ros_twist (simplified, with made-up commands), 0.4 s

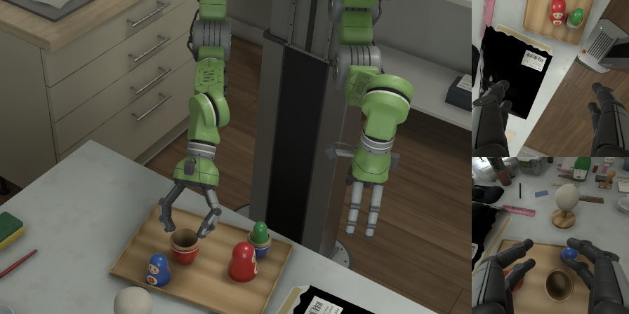R 539 103 148, 64 30 -71, 41 -91 -1, 53, tips 18 -34 147, 18 34 147, -18 34 146, -18 -34 146. L 355 391 259, 5 -2 -100, -86 -50 -4, 126, tips 18 74 147, 18 -74 147, -18 -74 147, -18 74 147. Base. Camera 1352 777 1247, -63 -43 -65, -60 80 5

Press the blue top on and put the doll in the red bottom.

right_twist: {linear: {x: 0.115, y: -0.075, z: -0.082}, angular: {x: 0.00, y: -0.04, z: -0.24}}
right_gripper: {position: 0.053}
right_thumb: {thumb_x: 0.000, thumb_y: 0.000, thumb_z: 0.000}
right_index: {index_x: 0.000, index_y: 0.000, index_z: 0.000}
right_middle: {middle_x: 0.000, middle_y: 0.000, middle_z: 0.000}
right_ring: {ring_x: 0.000, ring_y: 0.000, ring_z: 0.000}
left_twist: {linear: {x: 0.000, y: 0.000, z: 0.000}, angular: {x: 0.00, y: 0.00, z: 0.00}}
left_gripper: {position: 0.126}
left_thumb: {thumb_x: 0.000, thumb_y: 0.000, thumb_z: 0.000}
left_index: {index_x: 0.000, index_y: 0.000, index_z: 0.000}
left_middle: {middle_x: 0.000, middle_y: 0.000, middle_z: 0.000}
left_ring: {ring_x: 0.000, ring_y: 0.000, ring_z: 0.000}
cmd_vel: {linear: {x: 0.000, y: 0.000}, angular: {z: 0.000}}
